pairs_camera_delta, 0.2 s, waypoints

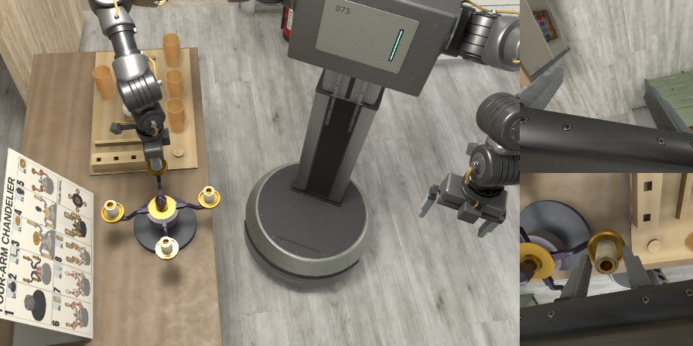R -283 -38 1432, -7 53 85, -21 -84 50, 43. L 387 96 1061, -6 53 85, 94 32 -13, 110. Base. Camera 1369, 6 -53 -85

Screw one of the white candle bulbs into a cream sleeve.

R: position x=+3 y=-30 z=-29 rotation rx=-0.3 ry=+0.1 rz=-0.1 grip=+8 | L: position x=+0 y=+0 z=+0 | base forward=+0 left=+0 turn_left=+0.0
